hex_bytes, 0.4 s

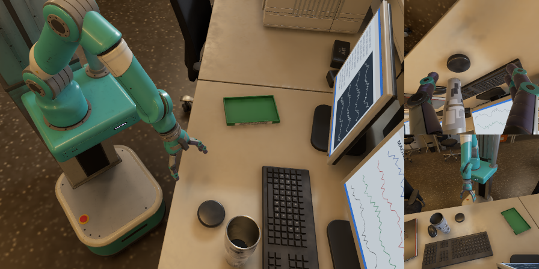R -37 800 478, 35 92 -16, 66 -13 74, 100, tips 0 -58 123, 10 57 123, -10 57 123. Camera 948, 0 81 59, 100 0 0

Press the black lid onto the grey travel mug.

6525FAB7B84A6976140D9800800800800800800800800800
